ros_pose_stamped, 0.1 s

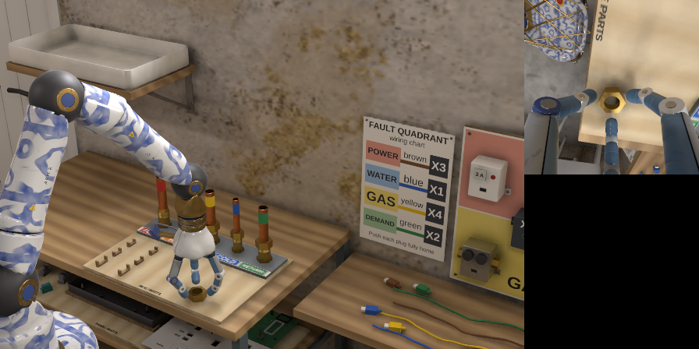R 443 -106 39, 0 0 -100, 96 -29 0, 46, tips 0 -31 146, 26 15 146, -27 16 147. Base. Camera -629 -1033 994, 74 51 -44, 56 -83 -2
pose: {position: {x: 0.4428, y: -0.1059, z: 0.0385}, orientation: {x: -0.804, y: -0.594, z: 0.002, w: 0.000}}
gripper: {position: 0.0457}
thumb: {thumb_x: 0.0000, thumb_y: -0.0309, thumb_z: 0.1461}
index: {index_x: 0.0265, index_y: 0.0153, index_z: 0.1464}
middle: {middle_x: -0.0269, middle_y: 0.0155, middle_z: 0.1466}
base: {forward: 0.0000, left: 0.0000, turn_left: 0.000}

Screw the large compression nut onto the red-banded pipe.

pose: {position: {x: 0.4425, y: -0.1057, z: 0.0272}, orientation: {x: -0.804, y: -0.594, z: 0.000, w: -0.001}}
gripper: {position: 0.0410}
thumb: {thumb_x: 0.0000, thumb_y: -0.0279, thumb_z: 0.1461}
index: {index_x: 0.0235, index_y: 0.0138, index_z: 0.1464}
middle: {middle_x: -0.0239, middle_y: 0.0135, middle_z: 0.1466}
